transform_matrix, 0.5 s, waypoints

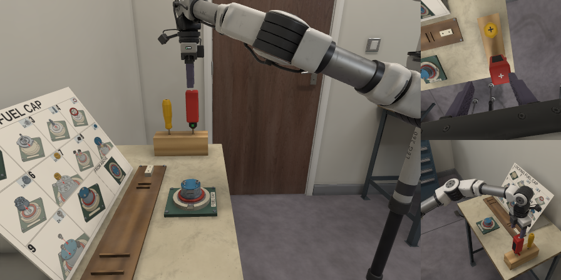R 799 -265 257, 0 1 -100, 9 -100 -1, 64. Camera 681 565 385, 6 -93 -37, -100 -6 -1
matrix: 0.996 0.093 -0.003 0.799 0.093 -0.996 0.008 -0.265 -0.002 -0.009 -1.000 0.257; gripper: 0.064

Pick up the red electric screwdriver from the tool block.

matrix: 0.995 0.097 0.003 0.803 0.097 -0.995 0.008 -0.289 0.003 -0.008 -1.000 0.255
